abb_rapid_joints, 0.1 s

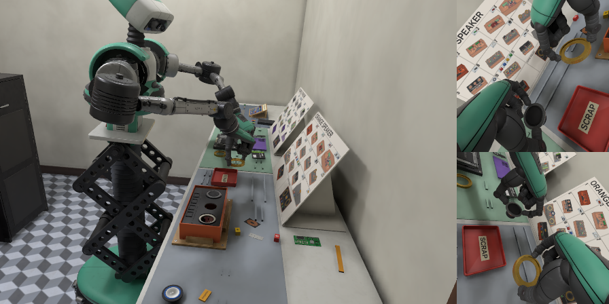R joints 99 84 -108 131 74 -42 11, 405 -211 929, 0 0 -100, 77 64 0, 36, tips 15 10 124, 15 78 125, 6 45 63, -10 43 56, -22 42 50. L joints 85 28 -95 111 49 -60 54, 435 -67 915, 0 0 -100, -77 64 0, 25, tips 17 -19 107, 16 -73 108, 7 -45 63, -10 -43 55, -22 -42 51. Torso joints 277. Base. Camera 298 -1186 1347, 7 93 -37, 100 -6 5
T_ROB_R: MoveAbsJ [98.8,83.8,-108.1,130.5,73.9,-42.0,11.4], vmax, fine, tool0;
T_ROB_R: g_MoveTo 35.9;
T_ROB_R: Set_thumb [14.9,10.5,124.4];
T_ROB_R: Set_index [14.9,78.2,125.4];
T_ROB_R: Set_middle [6.1,44.6,62.5];
T_ROB_R: Set_ring [-10.3,42.6,56.1];
T_ROB_R: Set_little [-22.1,42.1,50.5];
T_ROB_L: MoveAbsJ [85.1,27.9,-94.8,111.3,49.0,-60.1,54.0], vmax, fine, tool0;
T_ROB_L: g_MoveTo 25.1;
T_ROB_L: Set_thumb [16.6,-19.1,106.9];
T_ROB_L: Set_index [16.4,-73.4,108.0];
T_ROB_L: Set_middle [6.6,-45.0,62.7];
T_ROB_L: Set_ring [-10.4,-43.1,55.5];
T_ROB_L: Set_little [-22.0,-41.6,50.9];
Set_torso [277.3];
Set_base [0.0,0.0,0.0];

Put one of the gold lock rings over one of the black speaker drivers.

T_ROB_R: MoveAbsJ [98.8,83.9,-108.1,130.6,73.9,-42.0,11.4], vmax, fine, tool0;
T_ROB_R: g_MoveTo 20.9;
T_ROB_R: Set_thumb [15.2,22.9,123.5];
T_ROB_R: Set_index [16.1,65.5,124.2];
T_ROB_R: Set_middle [6.1,44.7,62.4];
T_ROB_R: Set_ring [-10.4,42.8,56.1];
T_ROB_R: Set_little [-21.7,42.1,50.3];
T_ROB_L: MoveAbsJ [85.2,27.9,-94.7,111.4,48.9,-60.2,54.1], vmax, fine, tool0;
T_ROB_L: g_MoveTo 9.7;
T_ROB_L: Set_thumb [16.5,-25.1,105.0];
T_ROB_L: Set_index [17.3,-66.6,105.4];
T_ROB_L: Set_middle [6.6,-44.6,63.0];
T_ROB_L: Set_ring [-10.7,-43.5,55.2];
T_ROB_L: Set_little [-21.6,-41.6,50.9];
Set_base [-10.3,-44.8,-2.1];
